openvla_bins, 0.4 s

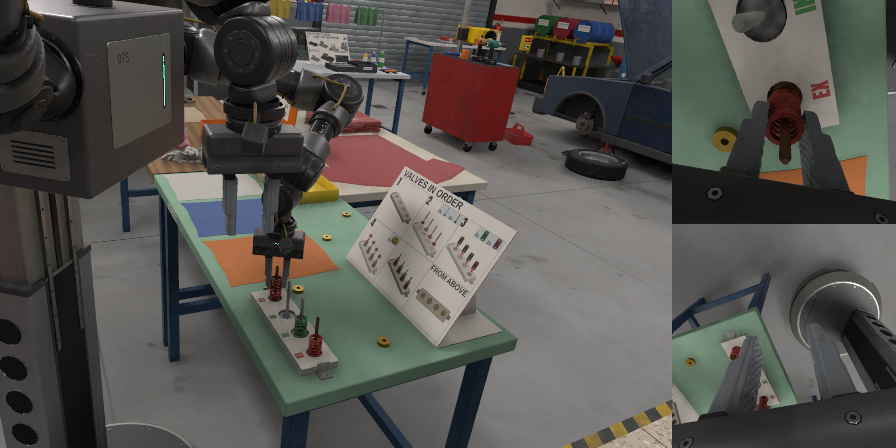R -108 -1 671, -11 91 41, -93 6 -37, 36. L -136 129 1224, -11 91 41, -99 -10 -4, 25. Base. Camera 697, 11 -91 -41

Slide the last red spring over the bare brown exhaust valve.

128 128 128 128 128 128 83 128 133 130 128 128 128 0 128 128 128
